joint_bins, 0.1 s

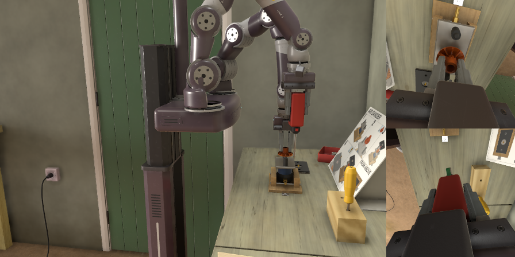R joints -11 4 18 120 1 38 -89, 350 -131 321, -1 1 -100, 99 17 -1, 46. L joints -29 35 21 119 0 6 -60, 324 45 148, -1 0 -100, -100 -3 1, 22. Torso joints 823. Base. Camera 289 -1278 518, -23 95 -22, 97 23 -3

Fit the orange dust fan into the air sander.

128 128 128 128 128 128 128 98 128 130 129 126 130 127 137 0 128 128 128 128
